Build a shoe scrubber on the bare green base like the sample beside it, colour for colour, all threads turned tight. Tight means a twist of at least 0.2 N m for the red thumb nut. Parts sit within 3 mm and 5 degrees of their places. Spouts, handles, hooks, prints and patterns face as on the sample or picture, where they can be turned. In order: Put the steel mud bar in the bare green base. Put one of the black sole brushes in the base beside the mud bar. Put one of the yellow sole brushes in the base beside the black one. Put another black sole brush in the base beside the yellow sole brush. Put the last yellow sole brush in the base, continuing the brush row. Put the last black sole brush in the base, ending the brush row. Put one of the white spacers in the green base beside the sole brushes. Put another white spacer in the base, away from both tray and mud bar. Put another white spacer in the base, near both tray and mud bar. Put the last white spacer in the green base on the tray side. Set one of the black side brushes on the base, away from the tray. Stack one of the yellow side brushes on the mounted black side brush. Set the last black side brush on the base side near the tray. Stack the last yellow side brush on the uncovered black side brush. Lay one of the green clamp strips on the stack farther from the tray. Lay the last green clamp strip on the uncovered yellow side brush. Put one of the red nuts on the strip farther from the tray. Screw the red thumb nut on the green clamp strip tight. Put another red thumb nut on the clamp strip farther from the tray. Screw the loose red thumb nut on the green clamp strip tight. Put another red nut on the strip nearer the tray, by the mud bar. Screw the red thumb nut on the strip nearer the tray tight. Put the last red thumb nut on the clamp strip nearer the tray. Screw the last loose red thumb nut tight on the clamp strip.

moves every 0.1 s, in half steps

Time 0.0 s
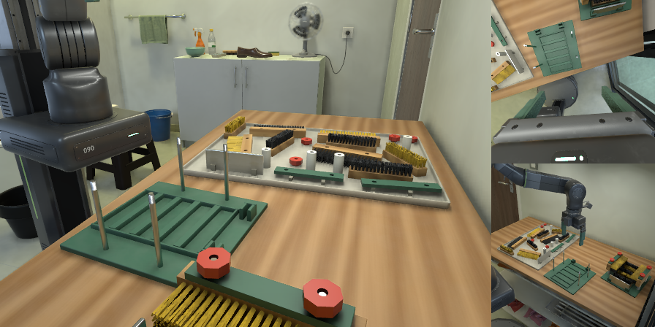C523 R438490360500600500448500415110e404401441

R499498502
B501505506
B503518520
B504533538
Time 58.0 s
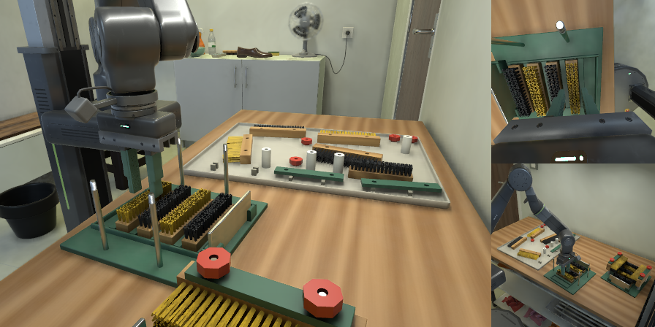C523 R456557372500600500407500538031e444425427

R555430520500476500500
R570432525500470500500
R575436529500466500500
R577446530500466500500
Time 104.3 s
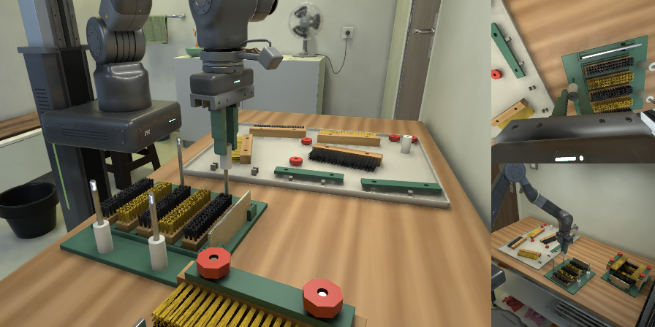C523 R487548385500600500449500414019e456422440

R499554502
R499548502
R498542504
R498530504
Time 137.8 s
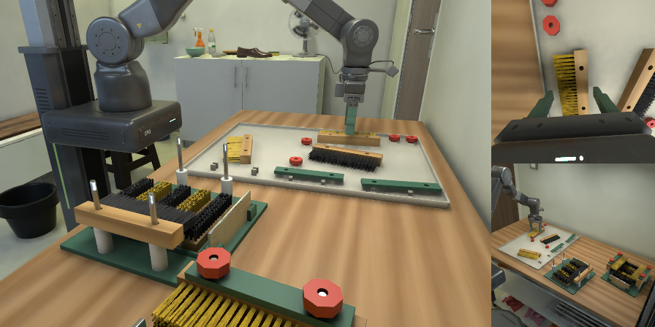C523 R563563469500600500478500403077e496443487

R498532499
R498528499
R498520499
hold
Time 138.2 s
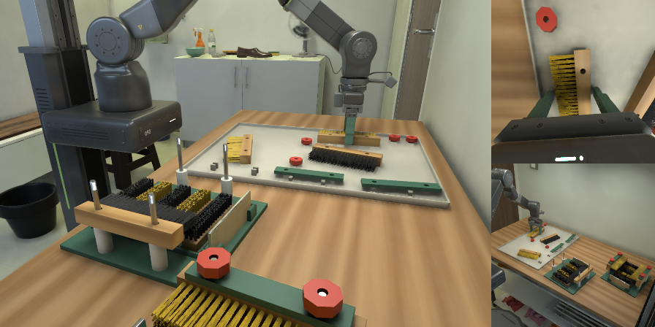C523 R563570469500600500478500403077e499447487

hold
R498498499500500500479
hold
hold
hold
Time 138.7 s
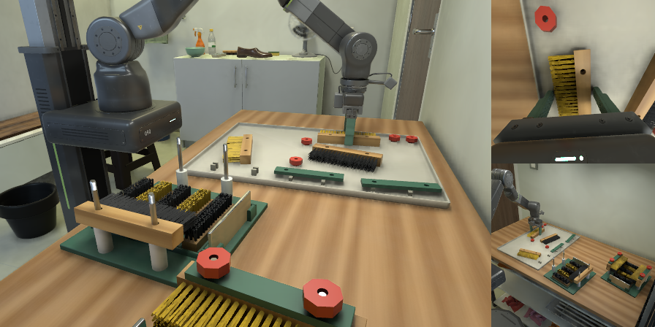C523 R563570469500600500478500403069e499447487

hold
hold
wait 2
R497488501500500500490
R498476499
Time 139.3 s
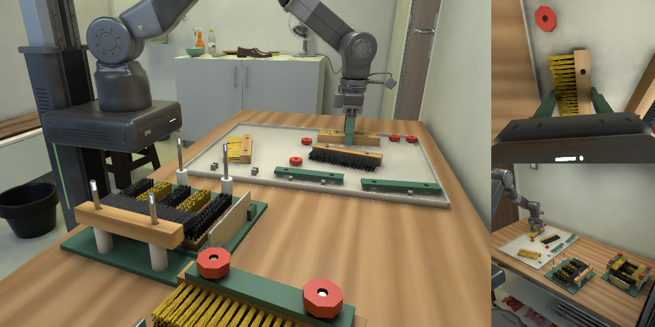C523 R563569469500600500478500403064e499446487

R494458493
R484446483
R465454461500502500500
R449466440500504500500
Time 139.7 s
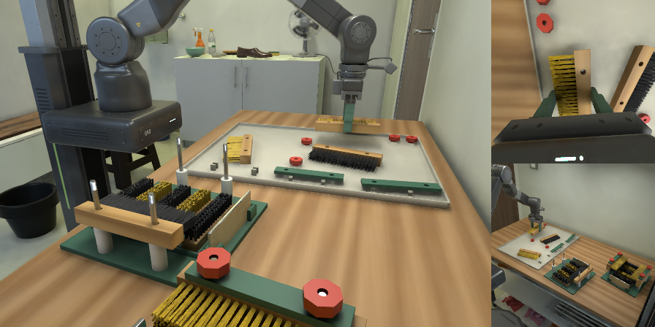C523 R560560465500600500477500403063e493439485

R437472428
R434472424500502500500
R432474423499504502500
R432474423499504502500
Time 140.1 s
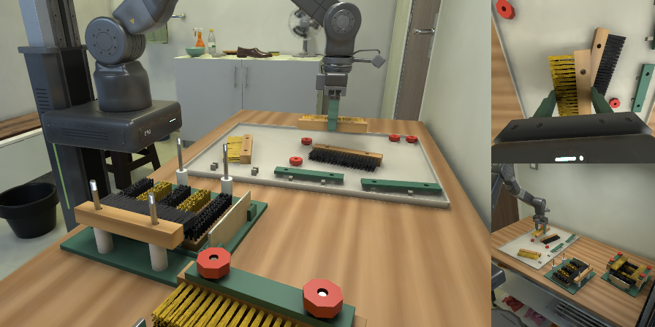C523 R546554449500600500475500403063e485431476

R432474423
R432472423500504500500
R432472423
R432474423497504501500
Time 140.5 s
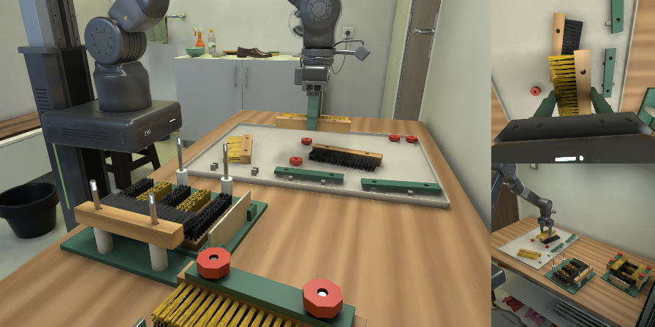C523 R531549432500600500472500404063e476424467

R432474423
R432474423499502502500
R432474423500504500500
R432472423
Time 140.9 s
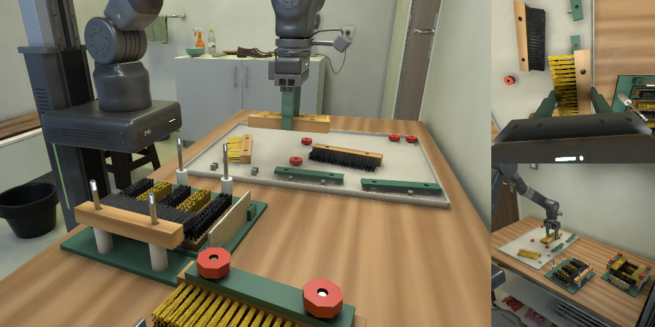C523 R516543414500600500470500405063e467420459

R431472425497504501500
R433474426
R434478424499502502500
R433482422500504500500
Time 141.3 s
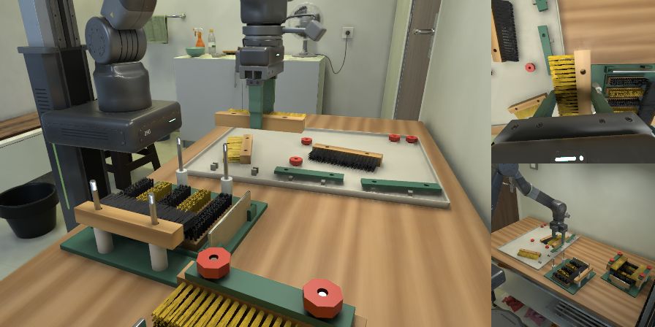C523 R501538397499600499468499405063e458418452

R431488423
R431494423497504501500
R432498423
R432498423499504502500
